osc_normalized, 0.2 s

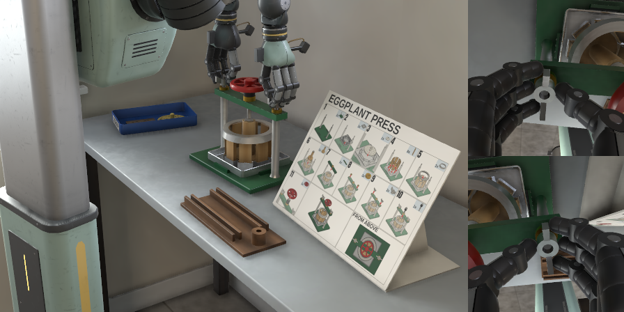R 488 -80 224, -1 -7 -100, -19 -98 7, 20, tips 0 -18 145, 23 12 146, 0 20 147, -23 13 146. L 526 137 223, 0 2 -100, -16 -99 -2, 20, tips 0 18 145, 23 -12 145, 0 -19 147, -23 -12 145. Base. Camera -758 -1177 780, 65 65 -39, 71 -71 0

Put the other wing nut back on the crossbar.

[-0.018, -0.025, 0.007, 0.029, -0.010, -0.096, 0.57, 0.000, -0.028, 0.000, 0.000, 0.033, 0.002, 0.000, 0.023, 0.000, 0.000, 0.035, -0.002, 0.000, 0.023, 0.006, -0.012, -0.008, -0.001, 0.58, 0.000, 0.029, 0.000, 0.000, -0.029, 0.000, 0.000, -0.030, 0.002, 0.000, -0.034, 0.002, 0.000, 0.000, 0.000]
